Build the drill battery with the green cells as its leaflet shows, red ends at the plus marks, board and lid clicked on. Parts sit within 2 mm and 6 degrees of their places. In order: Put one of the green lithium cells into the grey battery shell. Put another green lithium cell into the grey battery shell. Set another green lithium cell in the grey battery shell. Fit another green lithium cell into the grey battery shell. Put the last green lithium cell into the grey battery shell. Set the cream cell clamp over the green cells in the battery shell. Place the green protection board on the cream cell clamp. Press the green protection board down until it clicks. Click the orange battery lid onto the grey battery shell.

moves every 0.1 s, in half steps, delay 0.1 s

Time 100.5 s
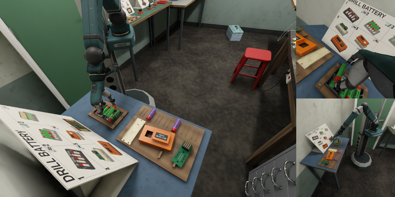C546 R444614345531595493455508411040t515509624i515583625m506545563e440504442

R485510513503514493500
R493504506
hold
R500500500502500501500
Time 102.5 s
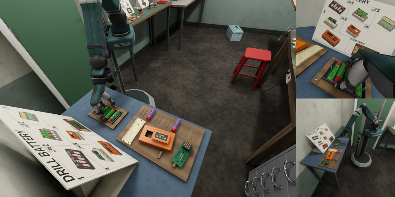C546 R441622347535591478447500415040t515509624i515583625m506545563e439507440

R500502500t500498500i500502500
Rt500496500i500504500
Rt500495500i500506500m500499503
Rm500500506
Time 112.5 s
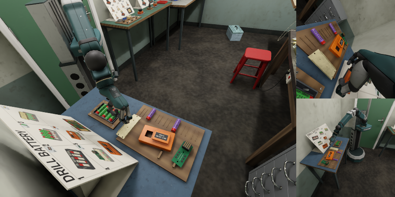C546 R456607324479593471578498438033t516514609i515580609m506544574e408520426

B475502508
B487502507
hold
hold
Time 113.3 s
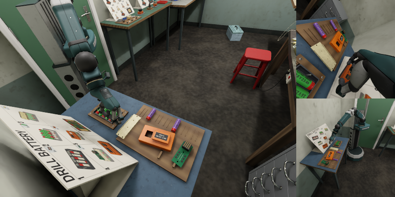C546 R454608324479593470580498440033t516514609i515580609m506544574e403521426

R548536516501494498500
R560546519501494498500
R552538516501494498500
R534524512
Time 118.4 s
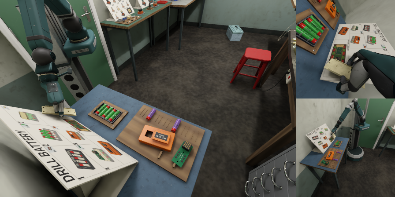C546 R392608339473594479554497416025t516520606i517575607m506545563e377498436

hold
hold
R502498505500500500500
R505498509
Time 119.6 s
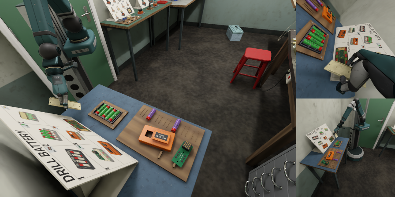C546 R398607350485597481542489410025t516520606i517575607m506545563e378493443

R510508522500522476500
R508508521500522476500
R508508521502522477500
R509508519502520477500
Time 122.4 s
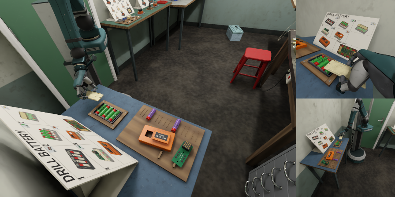C546 R421614369544584469460487409025t517520607i516575607m506545563e402494445

B564498465
R498500499500500500500 B562498465
B559498467
R500500500 B552498470
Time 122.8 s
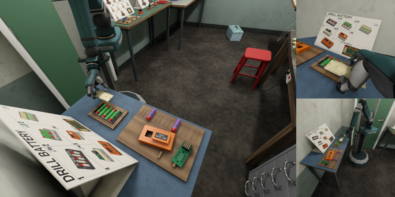C546 R434615367540584464451487414025t517520607i516575607m506545563e424494445

B544499475
B534499483
R500500500 B523499488
B511500495
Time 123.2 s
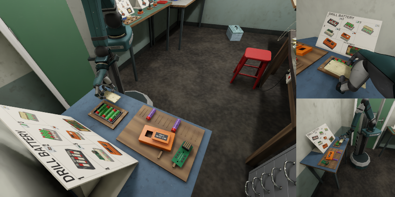C546 R442615366537584462445487417025t517520607i516575607m506545563e436494444

hold
R497498501
hold
hold
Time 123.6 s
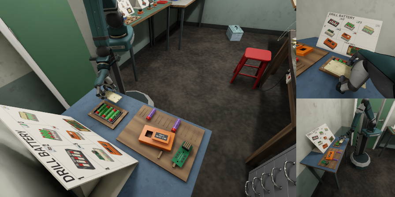C546 R443614366538584462445487417025t517520607i516575607m506545563e437494444

hold
hold
R500486500
R500474496
R495480469500498504500
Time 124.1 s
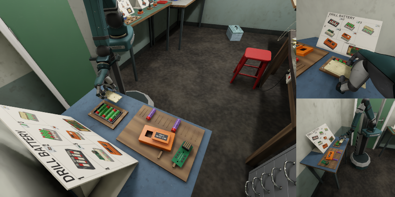C546 R443612366538584462445487417025t517520607i516575608m506545563e437492446

R488498437503496508500
R485524423505496509500
R486542427503496508500
R490540456499498506500
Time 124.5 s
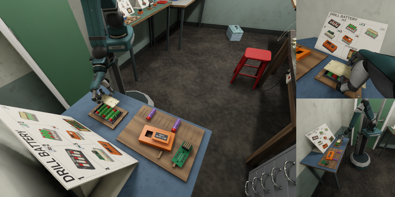C546 R441613355535587464448486416025t517520607i516575608m506545563e437496442

R495528482
R497514496
R497504501500500500500
hold
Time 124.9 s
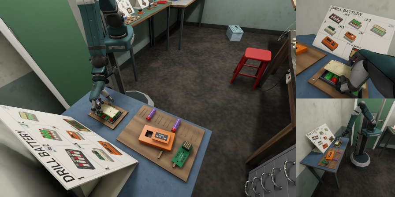C546 R439620349533588465450485415025t517520607i516575608m506545563e436502435

hold
R500506500499500502500
R500512500
R500512500
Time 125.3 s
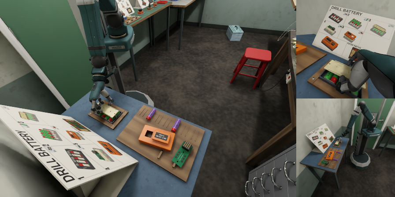C546 R439621349533588465450484415025t517520607i516575608m506545563e436503434

R500508500
R500506500
R500506500500500500500t499504499
R500506500
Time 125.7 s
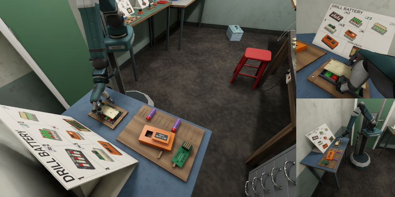C546 R439622349532588465450484415025t517520607i516575608m506545563e436504433

R500506500
R500506500
R500504500
R500504500
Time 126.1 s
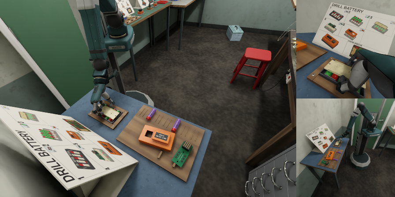C546 R439624349533588465450484415025t517520606i516575608m506545563e436505432

Rt499503499i500497499
Rt499501500i500499500
Rt500499500i500501500
Rt499497501i499503500
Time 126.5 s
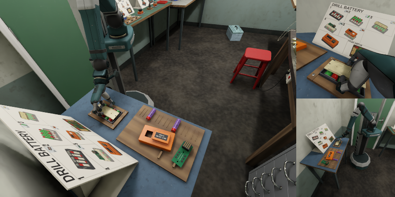C546 R439624349533588465450485415025t517520606i516575608m506545563e436505432

Rt499495503i499505502
hold
Rt499495503
Rt499495503
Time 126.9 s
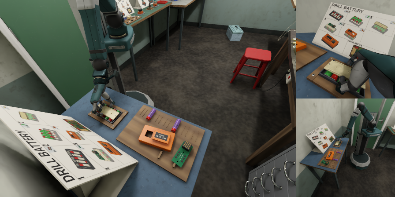C546 R439623349533588465450485415029t517518607i515580610m506545563e436505432

Rt498494503
Rt498494503
hold
R499504502t498494503
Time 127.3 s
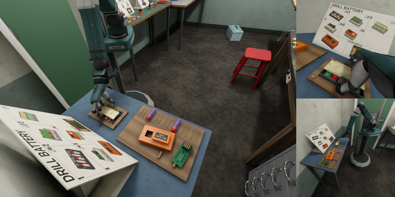C546 R439623349533588465450485415031t517516609i515580610m506545563e436504433

R499498502
R497490501t497495502
R497482501
R499472502t499500499i500500501m500500502
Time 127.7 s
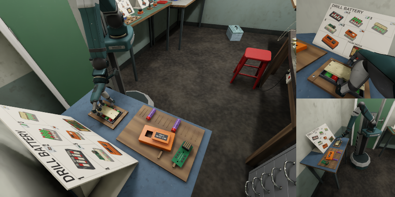C546 R439622349533588465450485415036t515511612i515580610m506545563e436503434

R500466500t500502498m500499506
R500478500
Rt500502499m500500506
R500500500m500500506
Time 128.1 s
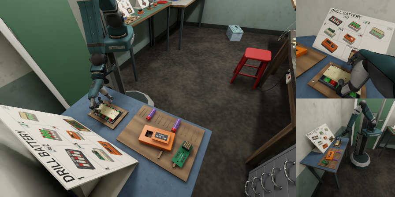C546 R439616349532588465450484415034t515513610i515580611m506544568e436500437

hold
Rm500500503
hold
Rt501499500i500501501m500500501
Rt501495506i499506508
Rt502488512i499516513
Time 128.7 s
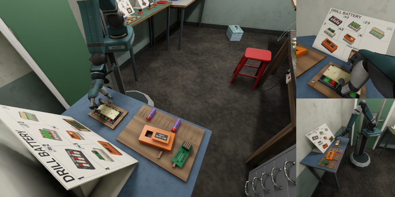C546 R439616349532588465450484415034t515514610i515581611m506544574e436500437

Rt497480513i500521511
Rt499481508i501516505
Rt500487501i502506501
Rt501494499i501502500
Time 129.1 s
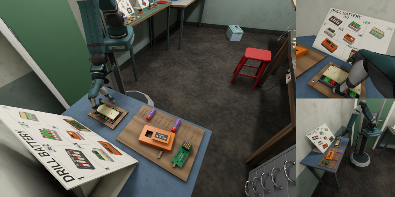C546 R439616349532588465450484415067t514492624i515604624m506544574e436500437

hold
hold
hold
hold
R500486500
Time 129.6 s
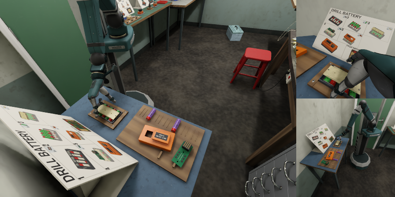C546 R439616349532588465450484415071t515488623i516604624m506544574e436500437

R506470501499498502500t500505501i500493501
R538456500502484510500t500511501i500487501
R574454497504470520500t500514501
R605464494503458528500t500513500i500494499
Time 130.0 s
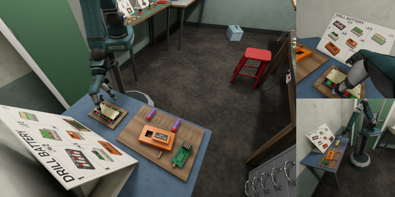C546 R447608349529591470461482409054t515498624i516591626m506544574e439495443

R624480494503450532500t500512500i500493499
R634488496502446534500t500513500i500489500
R638490498500444533500t500513500i500489500
R638492498498446532500t500511500i500489500
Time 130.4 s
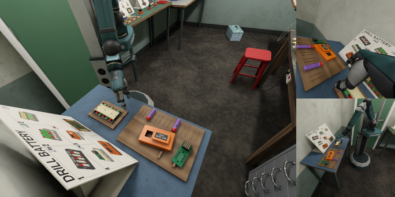C546 R473605347515597480504479402034t515513624i516581626m506544574e449495444

R640494497496446531500t500502500i500497500m500500499
R641498495495448529500t500501500i500496500m499500500
R640502497494452526500t500502500m500500501
R640504497493454523500t500501500i500496500m500500501
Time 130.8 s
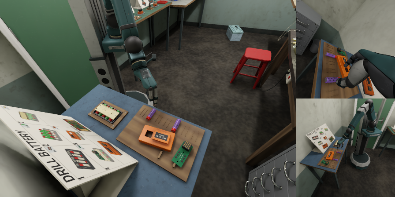C546 R502604346500598480545482413027t515518624i516575626m506544574e460499442

R640506497493454523500t500506499i500492499m500500497
R640508497492456523500t500502500i500497500m500500499
R639510496493458521500t500501500i500501500m500500501
R636510497491458520500m500500502
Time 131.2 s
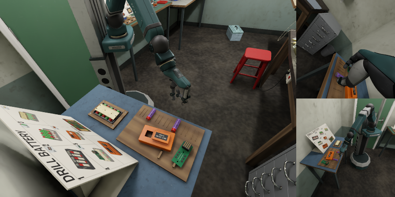C546 R527605344491596475571488431021t515521624i516570625m506543573e470506439

R636508497489458519500
R631508497489462519500
R620508499490466517500i499501500
R588508501492474512500
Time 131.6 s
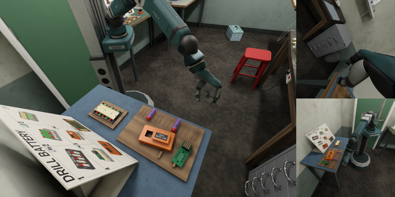C546 R557607342485592464591498458023t515520624i516573626m506544574e487525435

R555506501495484506500
R526502501
R510500502498498499500
hold
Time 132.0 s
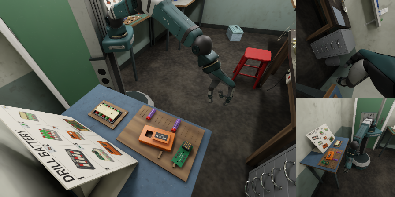C546 R565608342485591460594500465023t515520624i515574626m506544574e490531434

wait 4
R500500500
hold
hold
B502500496
B507500484
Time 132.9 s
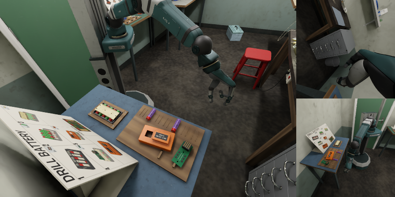C546 R565608342485591460594500465023t515520624i515574626m506544574e490531434

B513500466
R502502496 B518499450
R499502497 B522499439
R496500498 B524499435
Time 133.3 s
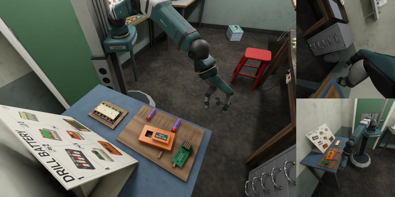C546 R552608326481590462589500454023t515520624i515574626m506544574e489531425

B524499437
B522499443
B517499456
R502498501 B510500473
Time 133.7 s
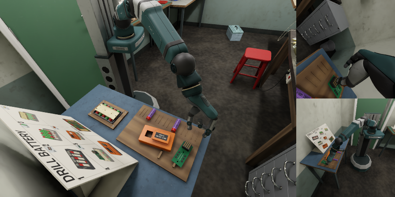C546 R530608305474590466579500439023t515520624i515574626m506544574e485531414

hold
R501498503
hold
hold
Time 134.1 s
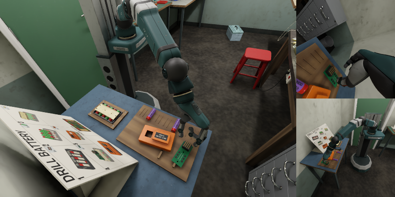C546 R526608302473591467578500437023t515520624i515574626m506544574e484531413

hold
hold
R500514500
R500528500
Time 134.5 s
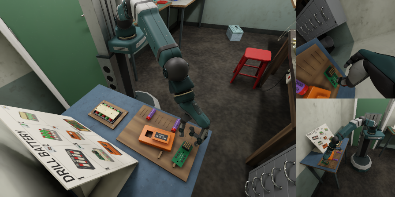C546 R526608302473591467578500437023t515520624i515574626m506544574e485532413

R501538498
R501542498
R500538500
R500530500
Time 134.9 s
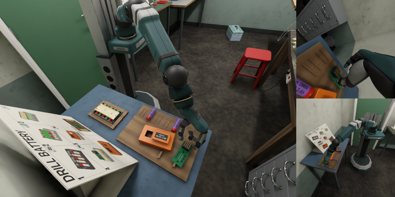C546 R526616302473591467578500437023t515520624i515574626m506544574e485536411

R500522500
R502514501
R502510501
R499506502
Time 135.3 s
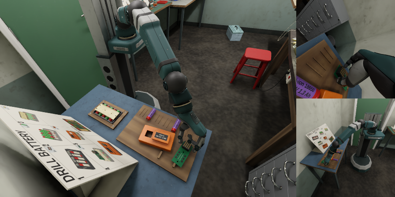C546 R526621302473591467578500437023t515520624i515574626m506544574e486539411

hold
R500500500
hold
Rt500505500i500494500
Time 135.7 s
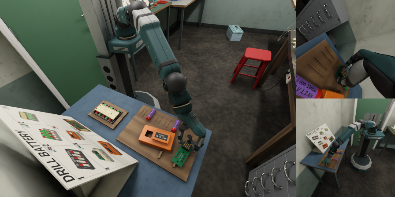C546 R526621302473591467578500437023t515520624i515574626m506544574e486539411

hold
Rt500505500i500494500
Rt500504500i500494500
Rt500504500i500494500
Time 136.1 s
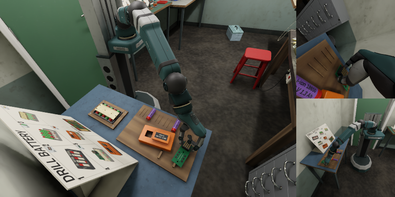C546 R526621302473591467578500437016t515525624i515568626m506543574e486539411

Rt500504500i500496500
Rt500505499i501494498m500500499
Rt501510497i502488496m500500497
Rt501515495i502484494
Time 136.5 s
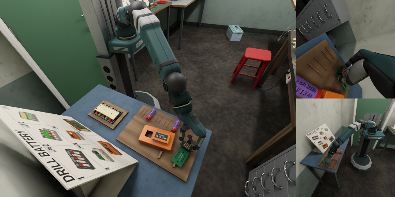C546 R526621302473591467578500437013t515526625i515566626m506543574e486539411

Rt501516495i502485495m500500497
Rt501517496m500500497
Rm500500497
Rm500500497
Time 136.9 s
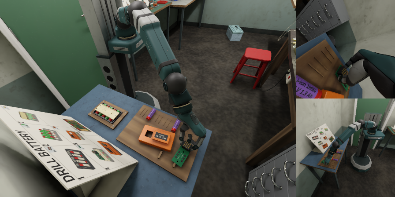C546 R526621302473591467578500437012t515527624i515564625m506544569e486539411

hold
Rm500500497
hold
Rm500500497
R497500501
Rm500501498
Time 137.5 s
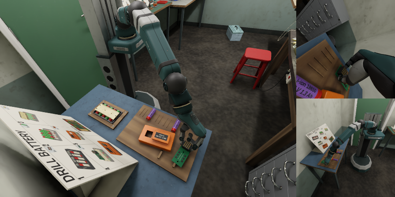C546 R526621302473591467578500437012t515527624i515564625m506544565e486539411

hold
hold
R500486500
R496470500503502499500
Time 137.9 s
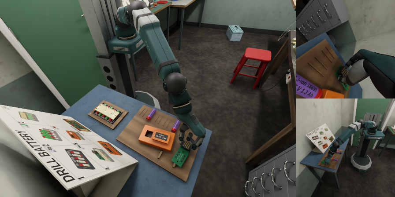C546 R526620302473591467578500437013t515527624i515564625m506545564e485538411

R474450508509512495500
R449438514516522490500
R425442524522536486500
R407454529526544481500
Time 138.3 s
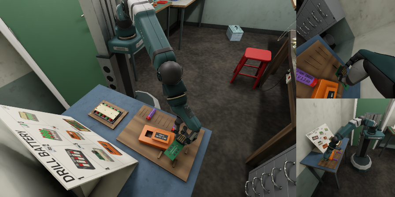C546 R518610305475594478569501428013t515527624i515564625m506545564e482531413

R400462530528548482500
R398464530528550482500
R398464530527552484500
R397464531526554483500
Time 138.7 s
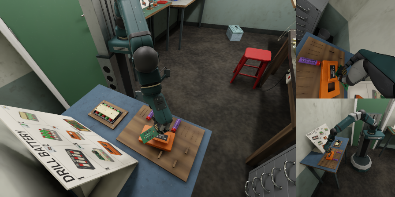C546 R495601314487599508535512407013t515527624i515564625m506545564e471516417

R399468532525554485500
R402474536525554485500
R406482540524554487500
R411490544524554487500
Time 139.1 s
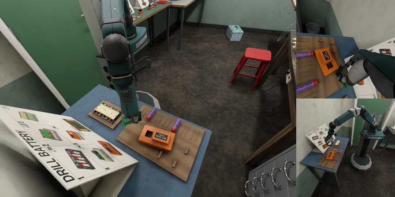C546 R478596321504597524502524403013t515527624i515564625m506545564e464511420

R416498551523554489500
R419506555523554489500
R421508556522556490500
R423508557522556490500
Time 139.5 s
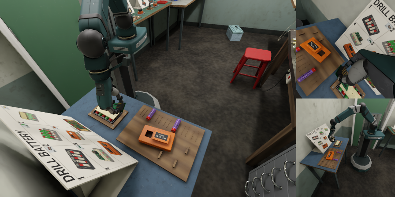C546 R461595333525591534467541415013t515527624i515564625m506545564e456505424

R425508557521556492500
R427508557519556493500
R430510556519554493500
R437508550518548495500
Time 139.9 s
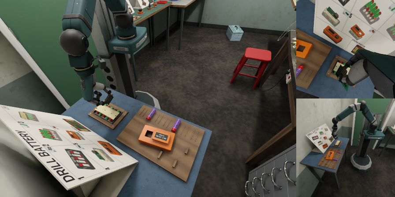C546 R445597347547583531436555446013t515527624i515564625m506545564e447500429

R454506536514534498500
R472504522510522498500
R489502510
R496500503
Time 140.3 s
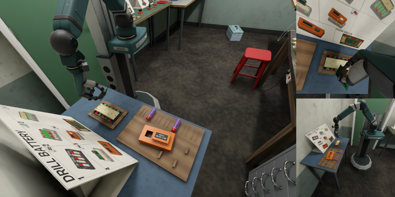C546 R438598353553580527429560463013t515527624i515564625m506545564e444499431

R499500502500500500500
hold
R500500500
hold
B505500497
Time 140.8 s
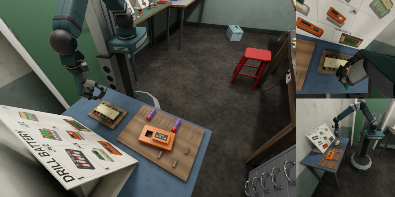C546 R438598353554580527429560463013t515527624i515564625m506545564e444499431

B513500493
B522500488
B531499482
B539499476
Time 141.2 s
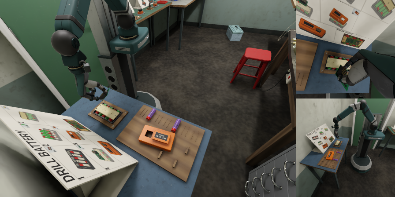C546 R442598351554580526428560464013t515527624i515564625m506545564e451499428

B546499474
R501500498 B553498472
B559498469
B563498468
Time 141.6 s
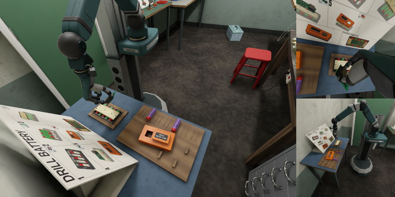C546 R449598344556580522426560469013t515527624i515564625m506545564e462499421

B566497466
B568497465
B569497467
R500500500 B568497468
